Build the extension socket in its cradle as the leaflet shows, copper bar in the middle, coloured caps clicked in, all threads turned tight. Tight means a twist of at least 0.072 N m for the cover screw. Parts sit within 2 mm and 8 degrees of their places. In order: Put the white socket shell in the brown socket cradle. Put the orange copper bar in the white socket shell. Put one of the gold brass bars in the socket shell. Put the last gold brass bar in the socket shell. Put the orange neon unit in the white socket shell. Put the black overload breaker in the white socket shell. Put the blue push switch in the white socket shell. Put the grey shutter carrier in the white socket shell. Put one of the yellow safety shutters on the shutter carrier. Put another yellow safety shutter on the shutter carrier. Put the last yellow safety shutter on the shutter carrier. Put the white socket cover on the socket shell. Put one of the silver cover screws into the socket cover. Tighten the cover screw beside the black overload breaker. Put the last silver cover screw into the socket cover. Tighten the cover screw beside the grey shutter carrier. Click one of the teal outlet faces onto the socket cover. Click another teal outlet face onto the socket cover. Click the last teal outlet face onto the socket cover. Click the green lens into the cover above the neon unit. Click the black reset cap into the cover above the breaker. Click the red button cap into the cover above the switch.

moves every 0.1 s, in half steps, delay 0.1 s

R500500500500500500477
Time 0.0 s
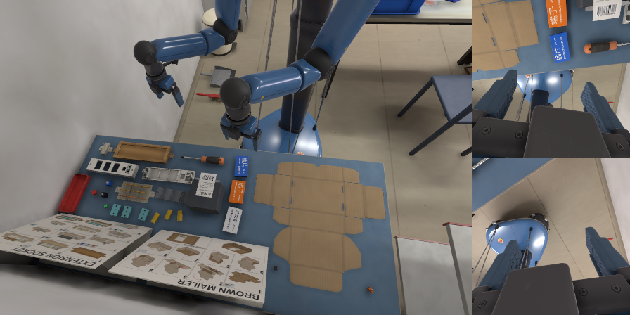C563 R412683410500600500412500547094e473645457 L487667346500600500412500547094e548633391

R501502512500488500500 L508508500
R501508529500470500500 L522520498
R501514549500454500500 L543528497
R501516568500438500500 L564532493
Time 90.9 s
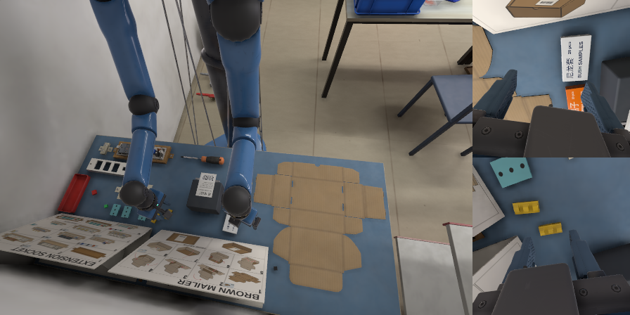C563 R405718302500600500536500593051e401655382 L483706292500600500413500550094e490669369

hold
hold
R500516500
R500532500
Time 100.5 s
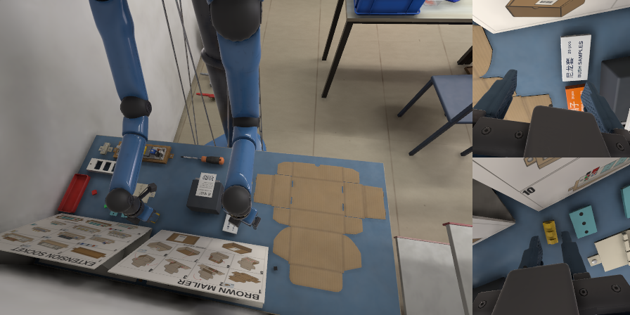C563 R392724299500600500410500543030e395652378 L483706292500600500413500550094e490669369

R500528500
R500516500
R500508500
hold
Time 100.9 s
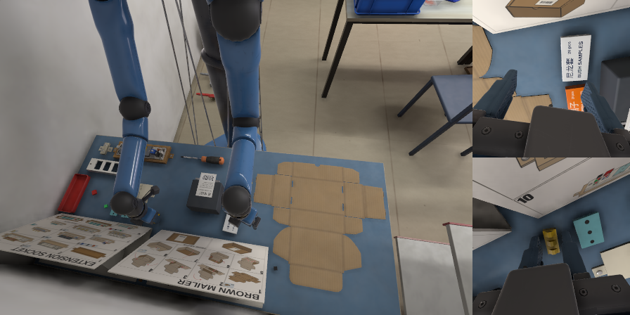C563 R392729299500600500410500543030e395651376 L483706292500600500413500550094e490669369

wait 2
R501500502500500500495
hold
R500498500
R500498500500500500495
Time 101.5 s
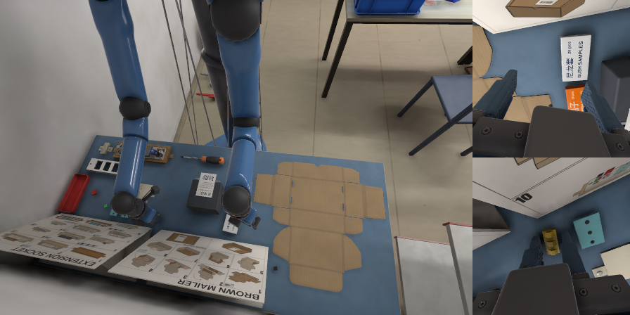C563 R392729299500600500410500543025e395652377 L483706292500600500413500550094e490669369

hold
R500500500500500500495
hold
R500500500500500500495
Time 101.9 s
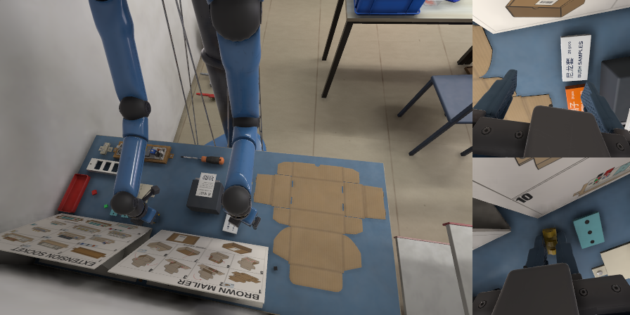C563 R392729299500600500410500543017e395652376 L483706292500600500413500550094e490669369

hold
R500498500500500500495
R499490502
R497472505
R491458519
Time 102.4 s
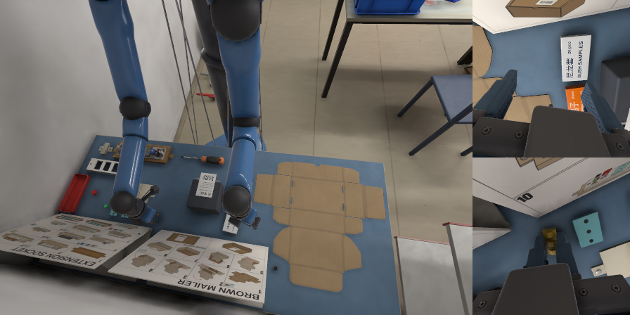C563 R392726299500600500410500543017e395653378 L483706292500600500413500550094e490669369

R481450538500496500500
R469454562500494500500
R457464580500492500500
R450480592502492499500
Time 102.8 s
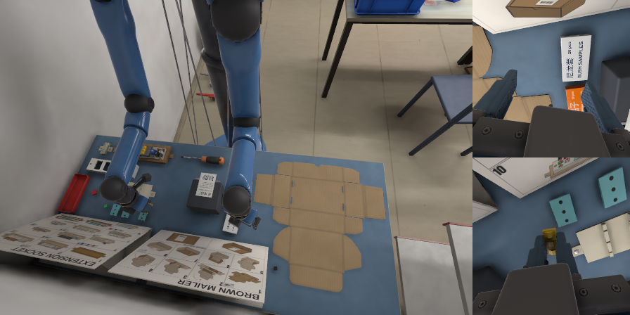C563 R385716311500600499408500539017e393660391 L483706292500600500413500550094e490669368

R447492597502492499500
R447500599502492499500
R447502599500490500500
R447502599501490502500
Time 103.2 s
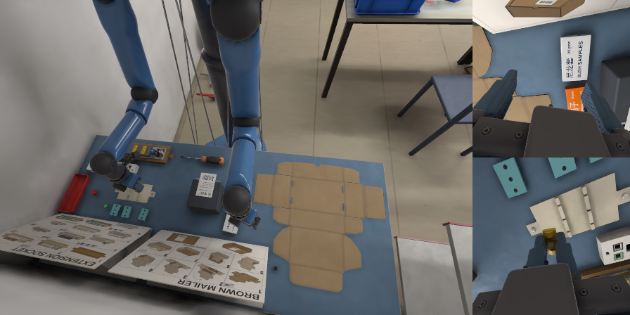C563 R374715332501600499406501533017e392667410 L483706292500600500413500550094e490669368

R447502599502492501500
R447500597502492501500
R447500597500490500500
R447502597500490500500
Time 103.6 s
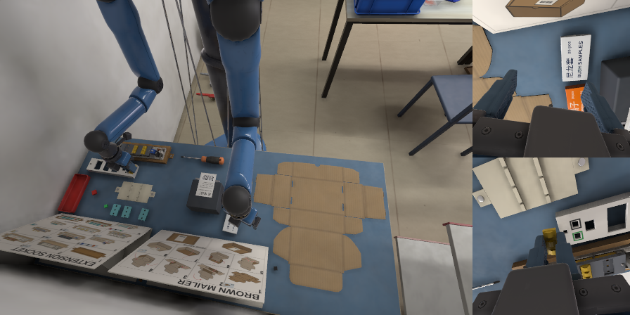C563 R362715353501600499404501527017e395669425 L483706292500600500413500550094e490669368

R447502597502492501500
R451502589502492501500
R460502577502492501500
R470504558501492502500
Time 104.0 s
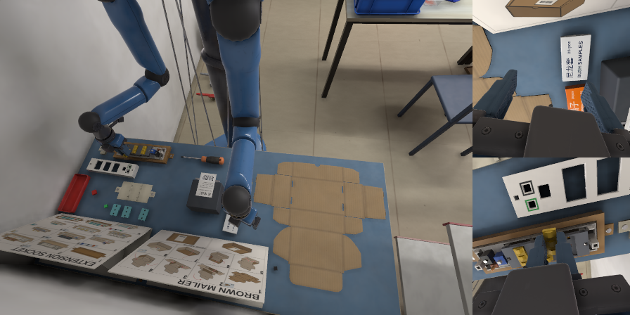C563 R352716372501600499402501521017e400669434 L483706292500600500413500550094e490669369

R479506539501492502500
R487506522
hold
hold
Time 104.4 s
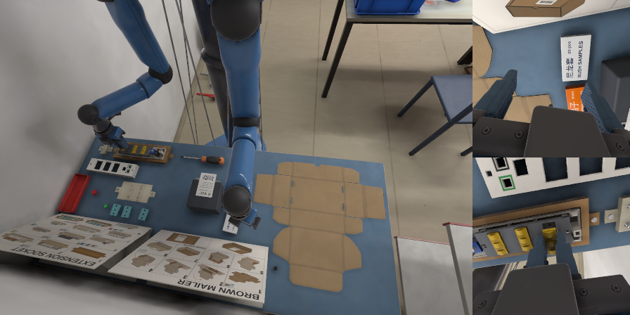C563 R349717378500600500401500517017e403669436 L483706292500600500413500550094e490669369

hold
R499508498
R499518498
R501518498
R501516498
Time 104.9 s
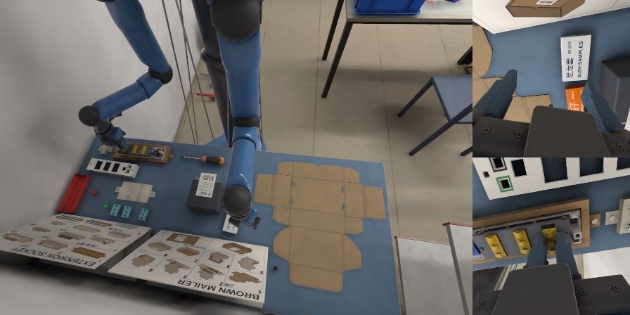C563 R349719377500600500401500517017e402669436 L483706292500600500413500550094e490669369

R500512500
R501508502
hold
hold
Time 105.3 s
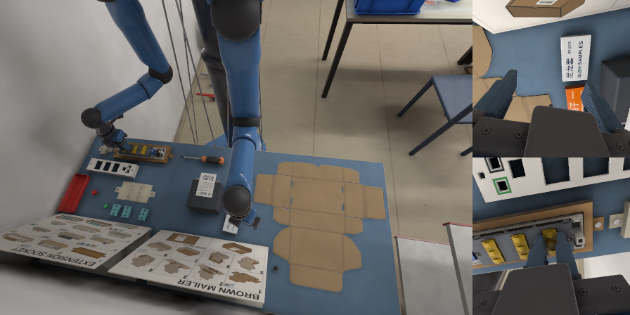C563 R349721377500600500401500517017e403669436 L483706292500600500413500550094e490669369

R500504500500500500510
R500504500500500500507
hold
hold
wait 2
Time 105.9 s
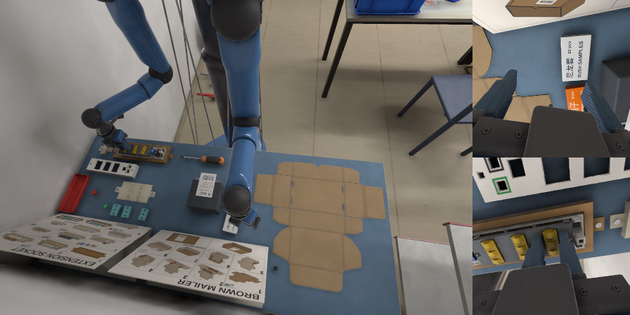C563 R349721377500600500401500517024e403669436 L483706292500600500413500550094e490669369

R500496500
R500490500
R500482500
R500478500
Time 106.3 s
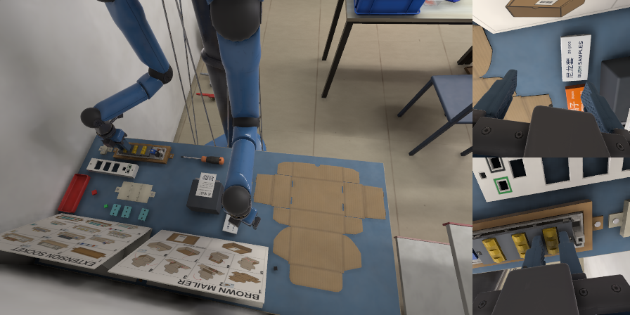C563 R349719377500600500401500517024e402669436 L483706292500600500413500550094e490669369

R500480500
hold
hold
hold
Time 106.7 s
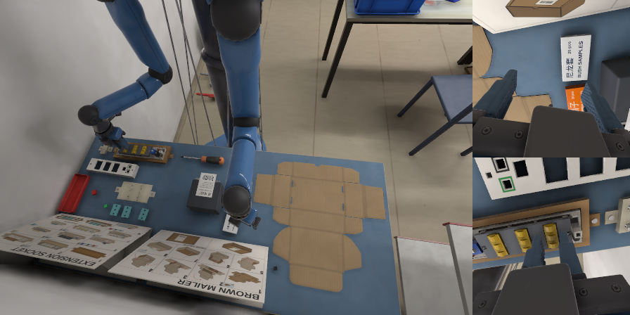C563 R349717377500600500401500517024e402669436 L483706292500600500413500550094e490669369

hold
R494496493500482500540
R488492487500464500540
R484494477500450500540
R480498472500440500540
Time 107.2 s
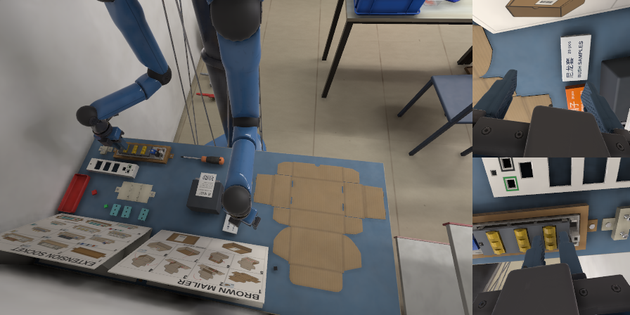C563 R347716375500600500400500499024e400669433 L483706292500600500413500550094e490669369

R477500467500436500540
R473500461500436500530
R471498460500434500500
R471498460500434500500
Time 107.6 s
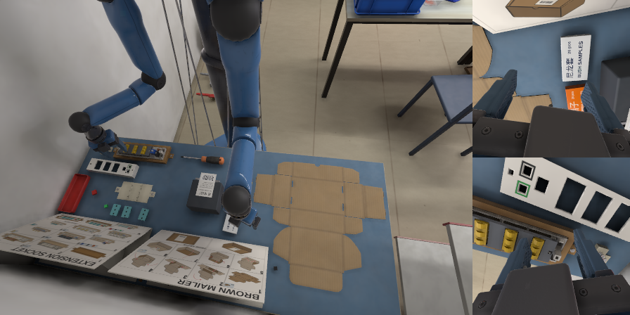C563 R342716367500600500412500452071e393669426 L483706292500600500413500550094e490669369

R471500462500436500500
R474502463500436500500
R480504470500434500500
R484508477498436501500
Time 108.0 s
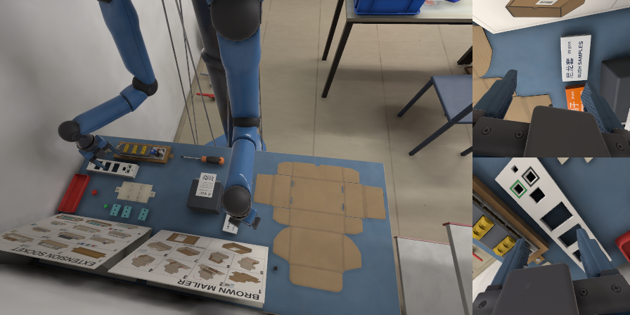C563 R336716359501600500445501416071e387668418 L483706292500600500413500550094e490669369

R488510485498446501500
R494510491500458500500
R497508497501478502500
hold
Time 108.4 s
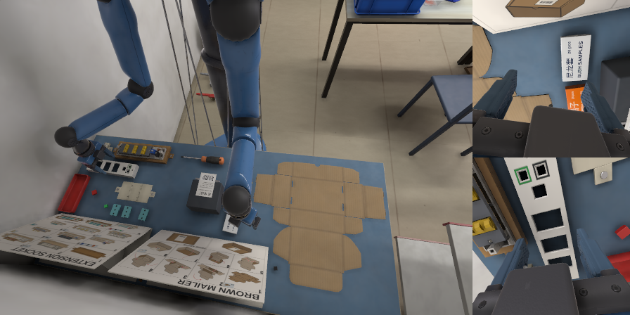C563 R334719356501600500480500402071e385667416 L483706292500600500413500550094e490669369

R501500502498500501500
hold
R500498500500500500500
R502500499
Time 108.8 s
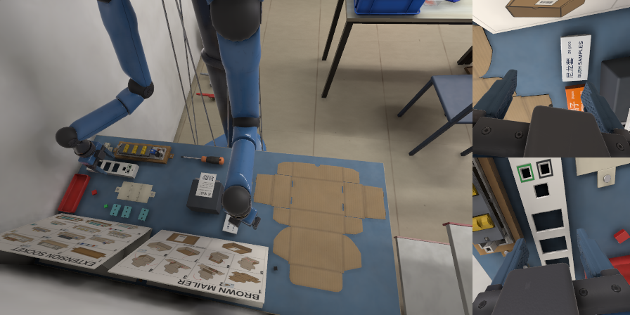C563 R334719356500600500480500402071e385667417 L483706292500600500413500550094e490669369

R502512499
R502526501
R502530501
R502530501
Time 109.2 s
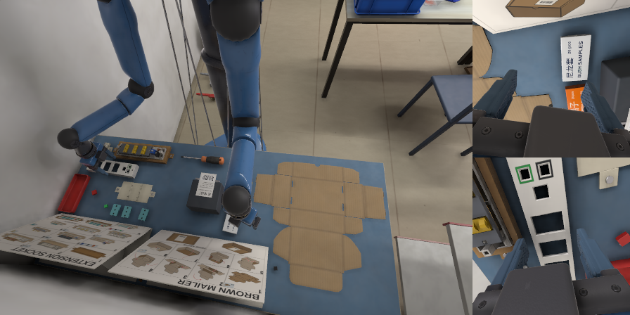C563 R334723356500600500481500402071e386668417 L483706292500600500413500550094e490669369

R502522499
R500514500
R500506500
hold
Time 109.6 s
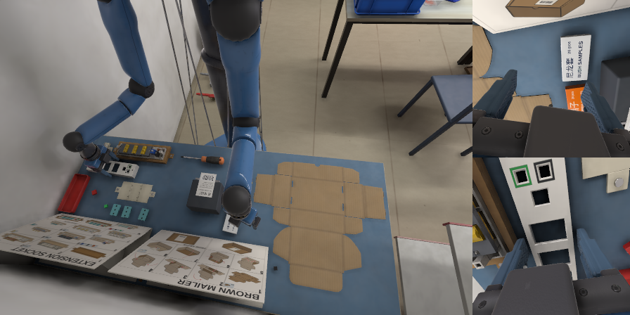C563 R334727356500600500480500402071e386668417 L483706292500600500413500550094e490669369

hold
R500500500500500500495
hold
hold
hold
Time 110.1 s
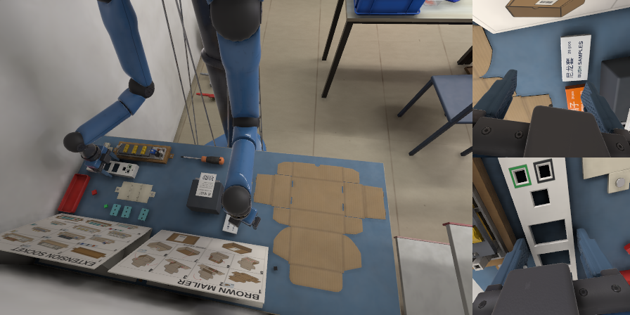C563 R334727356500600500480500402066e386668417 L483706292500600500413500550094e490669369

R500498500500500500495
hold
R500500500500500500495
hold
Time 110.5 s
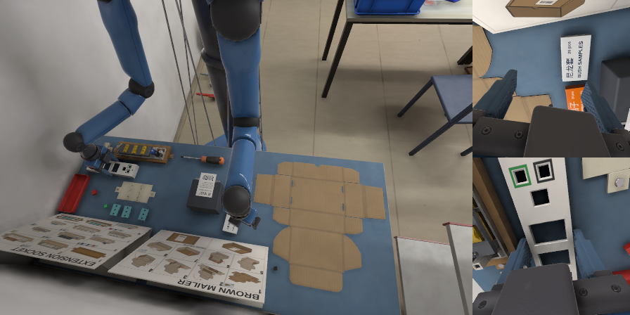C563 R334727356500600500480500402058e386668417 L483706292500600500413500550094e490669369

R500500500500500500495
hold
R501492502
R503476503
R515458509
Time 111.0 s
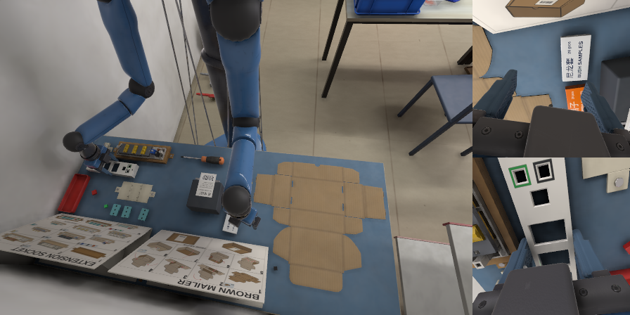C563 R334725356500600500480500402058e386668417 L483706292500600500413500550094e490669369

R529446517
R549448529500498500500
R568456538
R578468546
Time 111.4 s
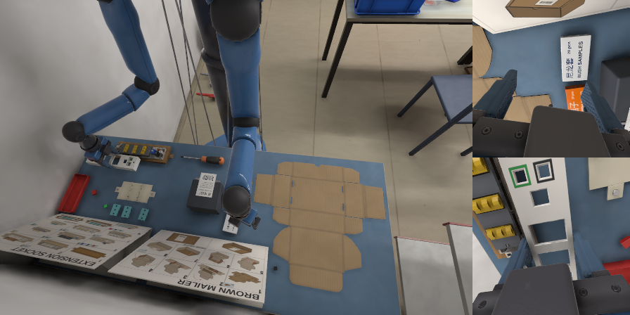C563 R345714362500600500481500402058e393669425 L483706292500600500413500550094e490669368

R584482550501498498500
R579494548
R566502539
R548508527500498500500
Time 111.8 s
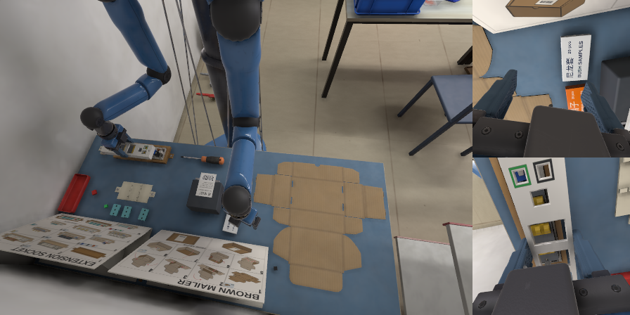C563 R361712372500600500482500402058e402669439 L483706292500600500413500550094e490669368

R529516517
R515514509
R505508503
hold
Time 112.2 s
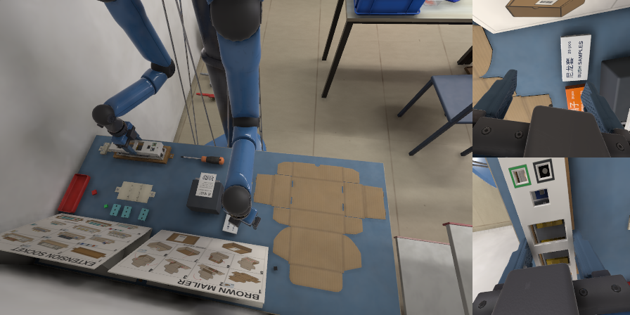C563 R365714375500600500483500401058e404668443 L483706292500600500413500550094e490669369

hold
R500498500
R500502500
R500512500
R500520500
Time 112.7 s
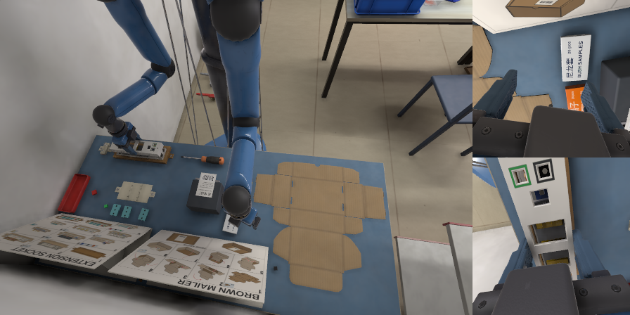C563 R365716375500600500483500401058e405668443 L483706292500600500413500550094e490669369

R500522500
R500520500
R500516500
R500512500
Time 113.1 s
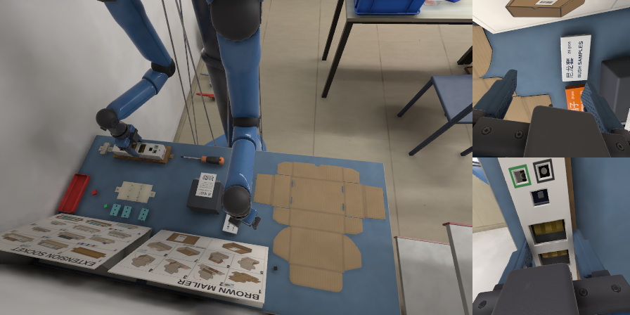C563 R365720374500600500483500401058e405668443 L483706292500600500413500550094e490669369

R500510500
R500506500
hold
hold
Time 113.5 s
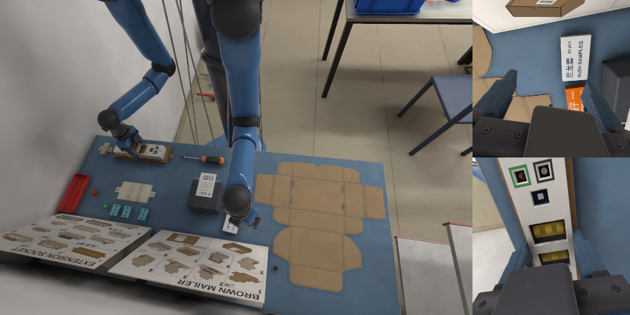C563 R365721375500600500483500401058e405668444 L483706292500600500413500550094e490669369

R500502500500500500510
R500502500500500500508
hold
hold
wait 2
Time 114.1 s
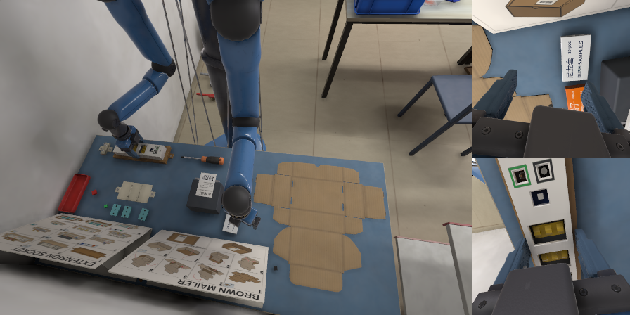C563 R365722375500600500483500401066e405668444 L483706292500600500413500550094e490669369

R500494500
R500484500
R500474500
R500468500
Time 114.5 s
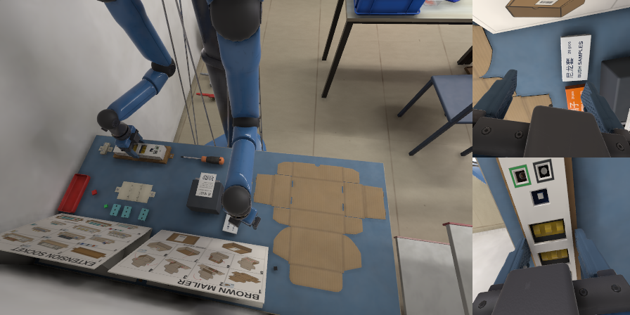C563 R365720375500600500483500401066e405668443 L483706292500600500413500550094e490669368

R500474500
R500488500
hold
hold
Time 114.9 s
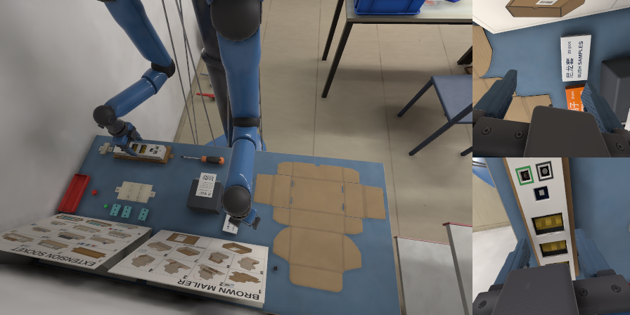C563 R365715375500600500483500401066e405668443 L483706292500600500413500550094e490669369

R486496504500516500495
R471492508500532500500
R452494513500544500500
R439498518500554500500
